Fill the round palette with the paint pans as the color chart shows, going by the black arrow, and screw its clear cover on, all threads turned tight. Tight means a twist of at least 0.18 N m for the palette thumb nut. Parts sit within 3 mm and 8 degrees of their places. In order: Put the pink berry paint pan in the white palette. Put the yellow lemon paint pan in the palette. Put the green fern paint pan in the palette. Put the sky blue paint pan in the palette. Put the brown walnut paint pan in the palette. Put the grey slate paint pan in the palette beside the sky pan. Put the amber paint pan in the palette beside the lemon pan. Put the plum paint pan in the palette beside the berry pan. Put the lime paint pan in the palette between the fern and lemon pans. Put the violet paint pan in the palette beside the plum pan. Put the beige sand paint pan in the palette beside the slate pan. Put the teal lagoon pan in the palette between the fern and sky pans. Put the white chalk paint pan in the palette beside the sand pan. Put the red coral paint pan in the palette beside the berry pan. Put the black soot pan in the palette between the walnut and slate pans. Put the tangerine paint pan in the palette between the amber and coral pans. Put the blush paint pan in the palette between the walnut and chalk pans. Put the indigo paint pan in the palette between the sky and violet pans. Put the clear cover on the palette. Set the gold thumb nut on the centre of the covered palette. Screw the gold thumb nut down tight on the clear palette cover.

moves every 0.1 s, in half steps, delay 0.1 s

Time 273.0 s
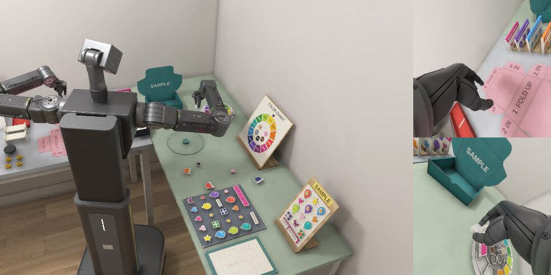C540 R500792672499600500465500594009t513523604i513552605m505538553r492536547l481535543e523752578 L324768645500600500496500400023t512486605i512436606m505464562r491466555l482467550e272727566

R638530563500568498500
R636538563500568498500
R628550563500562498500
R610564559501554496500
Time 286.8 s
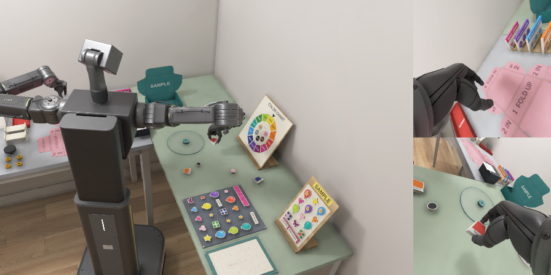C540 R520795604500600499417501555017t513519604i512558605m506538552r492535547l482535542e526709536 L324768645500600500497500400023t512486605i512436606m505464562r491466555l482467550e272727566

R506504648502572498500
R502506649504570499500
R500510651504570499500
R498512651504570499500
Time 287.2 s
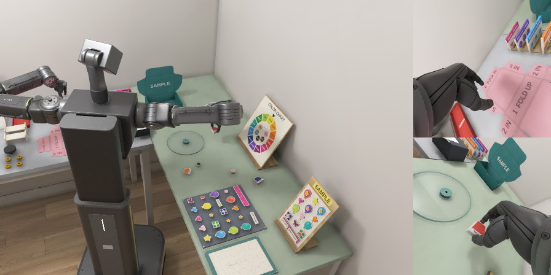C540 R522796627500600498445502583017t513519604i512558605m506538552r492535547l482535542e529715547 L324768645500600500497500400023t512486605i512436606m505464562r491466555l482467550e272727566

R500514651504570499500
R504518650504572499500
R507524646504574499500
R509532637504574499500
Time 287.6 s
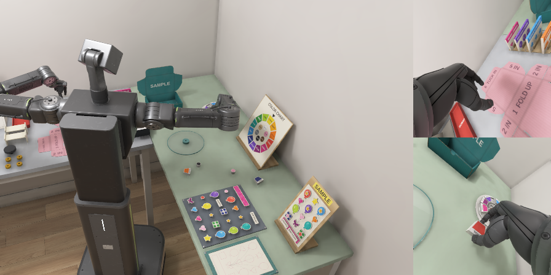C540 R522798651499600498479502598017t513519604i512558605m506538552r492535547l482535542e530732559 L324768645500600500496500400023t512486605i512436606m505464562r491466555l482467550e272727566

R510540622505568497500
R506548591503552496500
R502550558503534496500
R500538529
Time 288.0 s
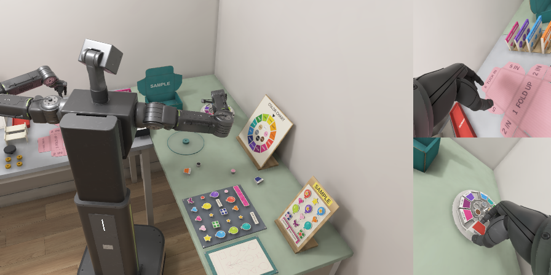C540 R523805672499600499516501599017t513519604i512558605m506538552r492535547l482535542e524751575 L324768645500600500496500400023t512486605i512436606m505464562r491466555l482467550e272727566

hold
hold
R498502500
hold
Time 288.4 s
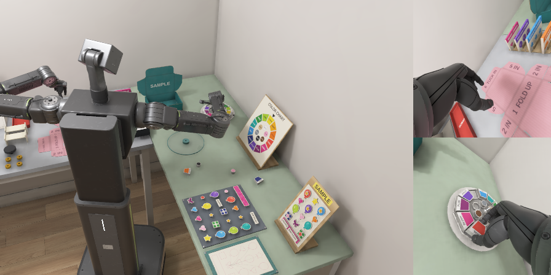C540 R523810675500600500523500597017t513519604i512558605m506538552r492535547l482535542e521755578 L324768645500600500496500400023t512486605i512436606m505464562r491466555l482467550e272727565

hold
R502506500
R504510499
R504514499
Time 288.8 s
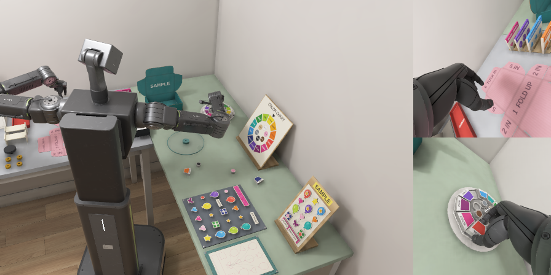C540 R523810676500600500523500597017t513519604i512558605m506538552r492535547l482535542e521755579 L324768645500600500497500400023t512486605i512436606m505464562r491466555l482467550e272727565

R502514498
R500512500
R500510500
R500508500
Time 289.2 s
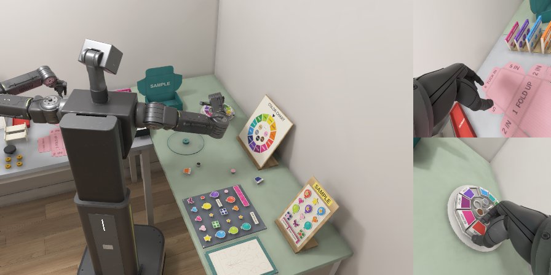C540 R524812676500600500523500597017t513518604i512558605m506538552r492535547l482535542e521756579 L324768645500600500496500400023t512486605i512436606m505464562r491466555l482467550e272727565

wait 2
Rt500510498i501491498r500501500
Rt500503500i500497500r500501500
Rt500499500i500501500r500499500
R500500498t500499500i500501500r500499500
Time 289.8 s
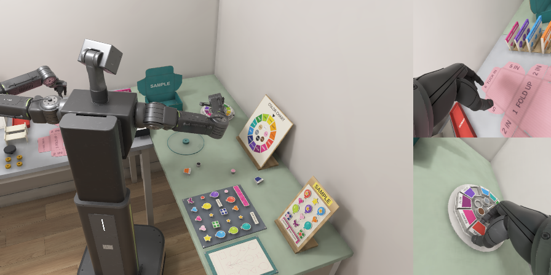C540 R524813676500600500523500597019t513516605i512559606m506538552r492535547l482535542e520757579 L324768645500600500496500400023t512486605i512436606m505464562r491466555l482467550e272727566

Rt500498500i500502500
Rt500498500i500503500
Rt500495500i500507500m500500502r500500501l500500501
Rt500494500m500499505r500498502l500499503
Rt500496500r500499505l500498505
Rt500501500m500500505l500499503
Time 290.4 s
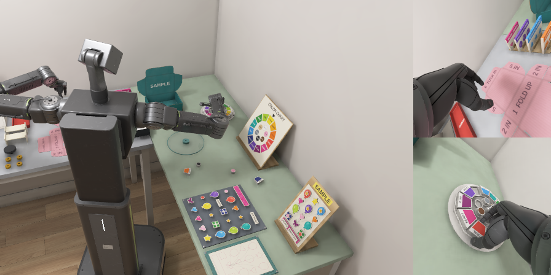C540 R524814676500600500523500597026t513512605i512565606m506538554r492535548l481535543e520757579 L324768645500600500496500400023t512486605i512436606m505464562r491466555l482467550e272727566

R498498498t500502500m500500505r500500503
Rr500500502l501500501
Rm500499503r500500503l501499503
R500492498r500500502l500500501
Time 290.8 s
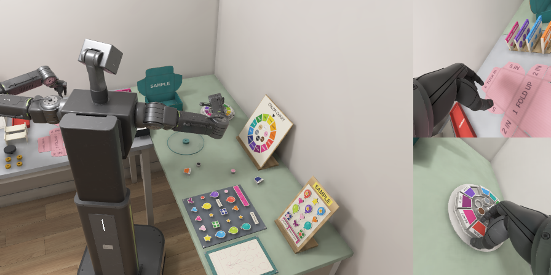C540 R524814676500600500523500597027t513512604i512566605m506537561r492534553l482533547e520757579 L324768645500600500496500400023t512486605i512436606m505464562r491466555l482467550e272727565

R500486498r500500502l500500501
R500478498l500500502
R498472498l500500501
R498458491500498500500l500500501
